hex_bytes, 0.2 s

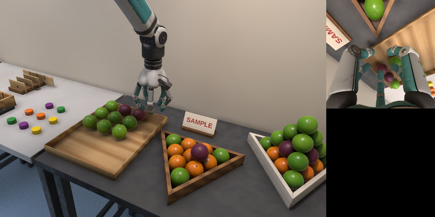R -23 431 783, 0 100 0, -92 0 40, 56, tips 0 -36 147, 35 -11 147, 21 29 147, -21 29 147, -34 -11 147. Base. Camera 1404, 2 49 87, 100 -4 0

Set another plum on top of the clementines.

6E09D789580680579FA43800800800800800800800800800800800800800800800800800800
